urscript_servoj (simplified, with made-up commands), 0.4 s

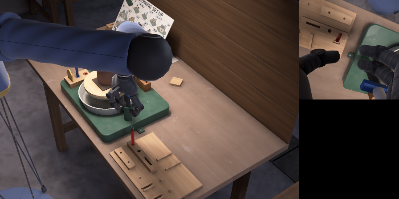R joints 100 56 -123 129 -67 -10 52, 542 -317 963, -1 0 -100, -30 95 0, 33, tips 0 -29 158, 15 27 160, -15 27 160. Torso joints 846. Base. Camera -58 -1430 2106, 41 64 -65, 84 -54 0
servoj([1.7519, 0.9731, -2.1478, 2.2479, -1.1751, -0.1758, 0.9015])
rq_move(199)
set_thumb([0.000, -0.029, 0.158])
set_index([0.015, 0.027, 0.160])
set_middle([-0.015, 0.027, 0.160])
set_torso([0.846])
set_base([0.000, 0.000, 0.0000])

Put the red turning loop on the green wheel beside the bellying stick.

servoj([1.7047, 1.0218, -2.1556, 2.1815, -1.1377, -0.2084, 0.8971])
rq_move(200)
set_thumb([0.000, -0.029, 0.159])
set_base([0.000, 0.000, 0.0001])
